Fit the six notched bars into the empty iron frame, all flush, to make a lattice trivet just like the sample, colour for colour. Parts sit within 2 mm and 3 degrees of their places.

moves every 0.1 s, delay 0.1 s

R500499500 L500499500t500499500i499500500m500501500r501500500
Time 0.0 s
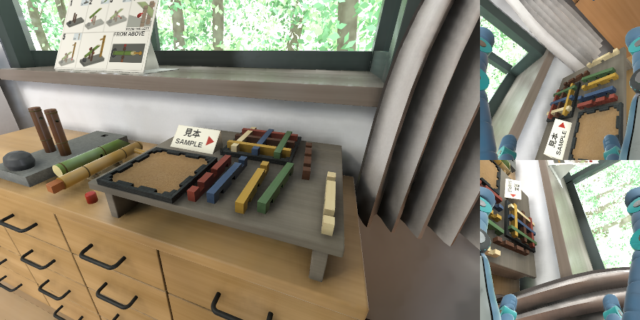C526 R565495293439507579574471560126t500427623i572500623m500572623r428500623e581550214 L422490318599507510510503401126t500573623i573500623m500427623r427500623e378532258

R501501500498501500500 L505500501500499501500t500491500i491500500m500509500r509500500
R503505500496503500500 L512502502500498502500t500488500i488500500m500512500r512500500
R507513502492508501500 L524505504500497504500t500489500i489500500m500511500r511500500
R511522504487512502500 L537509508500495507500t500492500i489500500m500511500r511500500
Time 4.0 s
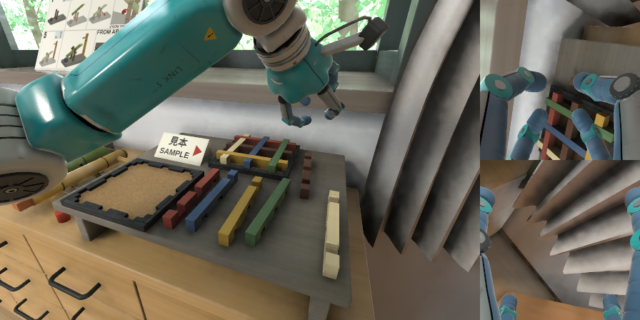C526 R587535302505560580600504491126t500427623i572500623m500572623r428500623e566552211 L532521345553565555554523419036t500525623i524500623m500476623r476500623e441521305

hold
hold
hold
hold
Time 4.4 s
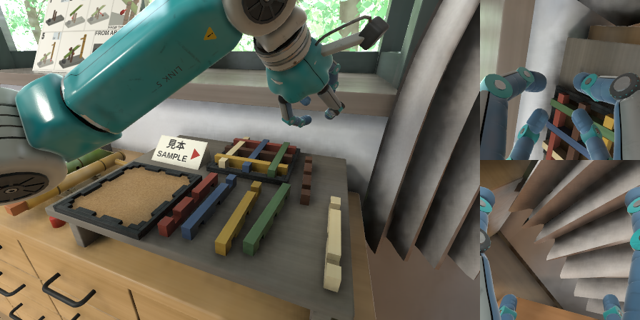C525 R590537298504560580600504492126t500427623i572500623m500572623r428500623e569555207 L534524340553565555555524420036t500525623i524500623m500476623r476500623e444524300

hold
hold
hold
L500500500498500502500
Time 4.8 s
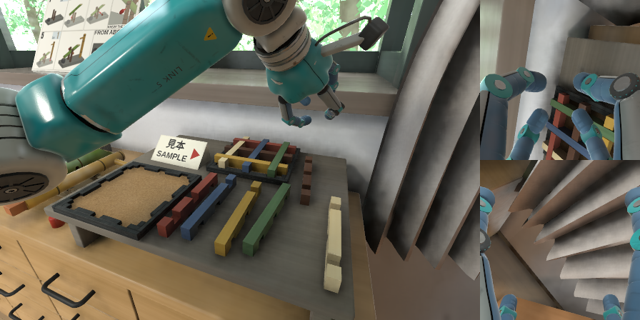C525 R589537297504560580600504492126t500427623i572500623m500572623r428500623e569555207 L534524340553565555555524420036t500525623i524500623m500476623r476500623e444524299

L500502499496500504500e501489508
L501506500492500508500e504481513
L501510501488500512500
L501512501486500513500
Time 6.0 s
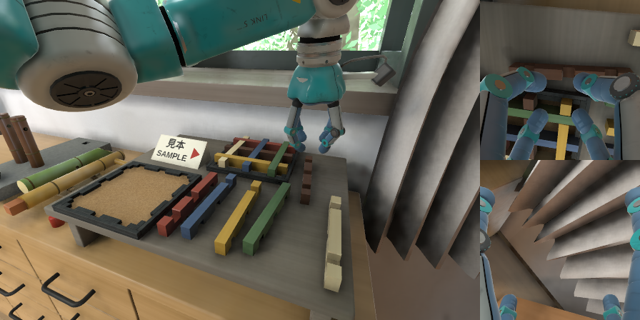C526 R585535300505560580600504491126t500427623i572500623m500572623r428500623e564553210 L530538343505600505547502412036t500525623i525500623m500475623r475500623e463497310

L501504500495500506500
L499501499497500502500
hold
L499499500
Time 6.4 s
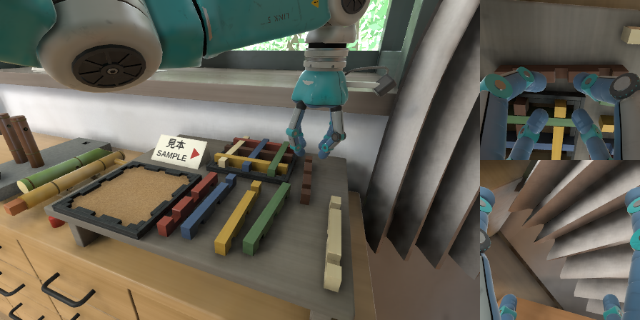C526 R585535300505560580600504491126t500427623i572500623m500572623r428500623e564553210 L530539343500600500547500412036t500525623i525500623m500475623r475500623e467494308

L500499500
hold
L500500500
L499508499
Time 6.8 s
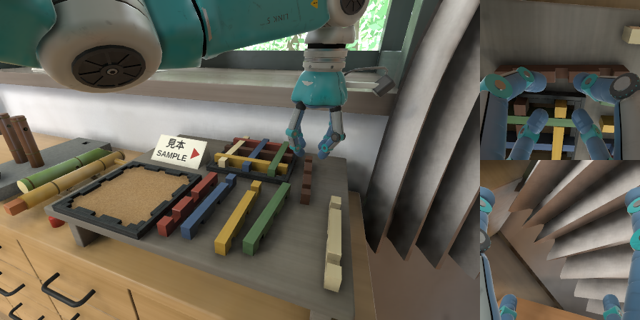C526 R585535300505560580600504491126t500427623i572500623m500572623r428500623e564553210 L530539343500600500547500412036t500525623i525500623m500475623r475500623e467495308

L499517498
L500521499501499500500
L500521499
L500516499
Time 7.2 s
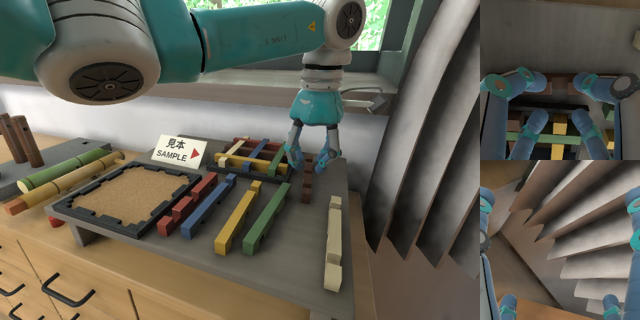C526 R585535300505560580600504491126t500427623i572500623m500572623r428500623e564553210 L530548343500600500548500412036t500525623i525500623m500475623r475500623e467498307

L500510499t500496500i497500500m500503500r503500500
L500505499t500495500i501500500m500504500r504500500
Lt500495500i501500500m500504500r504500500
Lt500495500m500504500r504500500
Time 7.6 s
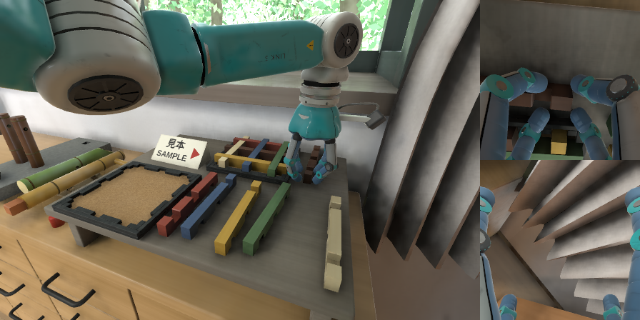C526 R585535300505560580600504491126t500427623i572500623m500572623r428500623e564553210 L530552343500600500548500412028t500520623i524500623m500478623r478500623e467500307

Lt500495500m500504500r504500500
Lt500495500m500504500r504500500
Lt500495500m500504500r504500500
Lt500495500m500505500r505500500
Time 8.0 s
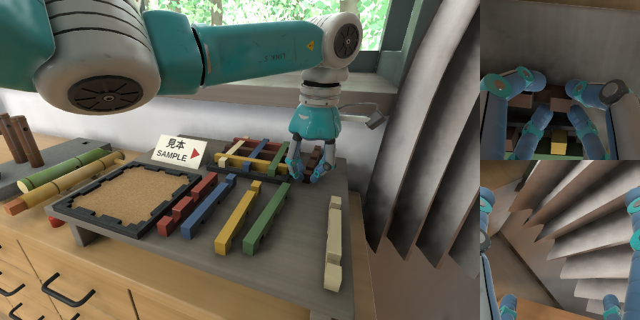C526 R585535300505560580600504491126t500427623i572500623m500572623r428500623e564553210 L530552343500600500548500412019t500515623i525500623m500482623r482500623e467500307

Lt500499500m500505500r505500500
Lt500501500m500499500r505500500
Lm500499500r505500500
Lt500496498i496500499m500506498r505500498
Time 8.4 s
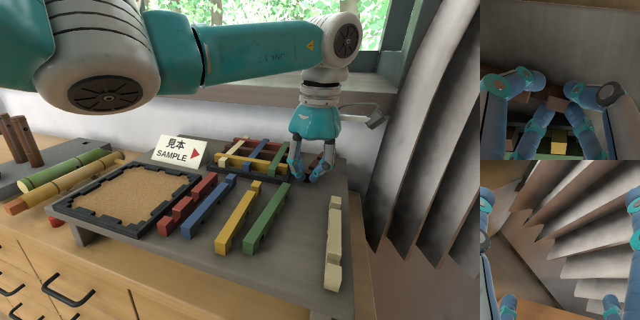C526 R585535300505560580600504491126t500427623i572500623m500572623r428500623e564553210 L530552343500600500548500412017t500514624i525500623m500483623r487500623e467500307

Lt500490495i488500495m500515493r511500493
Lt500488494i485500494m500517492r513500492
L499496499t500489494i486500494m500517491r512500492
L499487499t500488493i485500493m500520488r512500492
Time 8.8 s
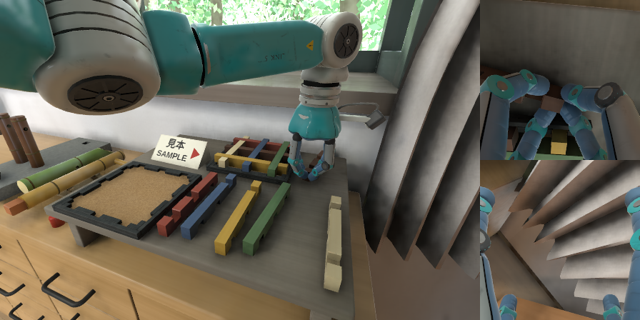C526 R585535300505560580600504491126t500427623i572500623m500572623r428500623e564553210 L530551343500600501548500412011t500510622i521500621m500486623r492500620e467500307

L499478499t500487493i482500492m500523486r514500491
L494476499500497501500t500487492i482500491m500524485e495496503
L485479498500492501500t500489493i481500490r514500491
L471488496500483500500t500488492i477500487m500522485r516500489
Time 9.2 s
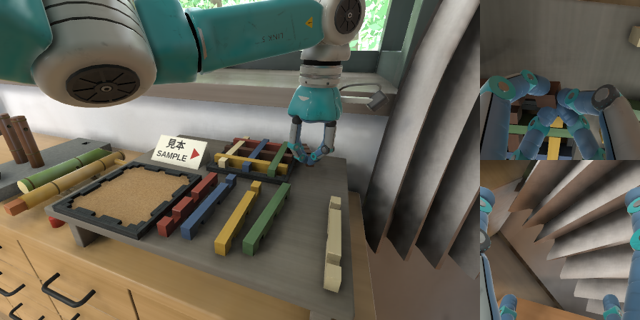C525 R589537297504560580600504492126t500427623i572500623m500572623r428500623e569555207 L531544339500600501553501415003t500506620i520500622m500490621r496500618e468501305

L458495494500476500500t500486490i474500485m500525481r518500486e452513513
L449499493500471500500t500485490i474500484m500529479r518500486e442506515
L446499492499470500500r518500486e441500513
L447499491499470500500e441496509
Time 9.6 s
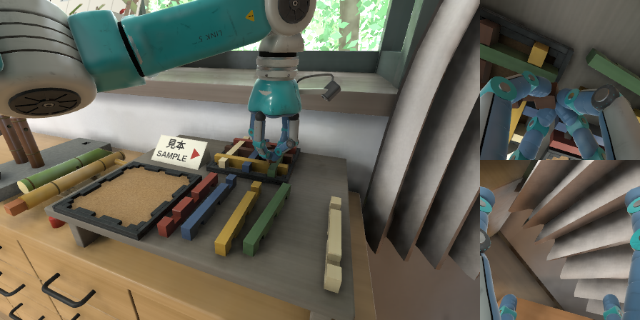C525 R589537297504560580600504492126t500427623i572500623m500572623r428500623e569555207 L510544336500600501582501443004t500506620i519500621m500489622r496500618e444504311

L447499491499469500500e441490506
L447499491499469500500e441484502
L446499491499469500500m500525481e444485496
L446499491499469500500
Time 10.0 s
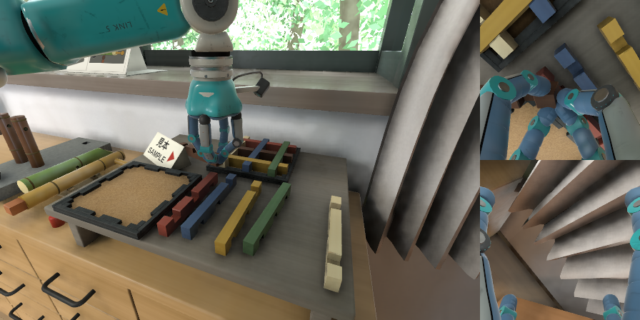C526 R585535300505560580600504491126t500427623i572500623m500572623r428500623e564553210 L483541336499600501599501485003t500506620i520500621m500490622r496500618e414497315

L447500491499469500500t500488491i478500487m500523483r515500488
L449501492499471500500t500495496i486500493m500515490r507500495
L453502494500473500500t500501500i496500499m500504498r497500501
L465506495500480500500t500504501i500500501m500499500r493500503
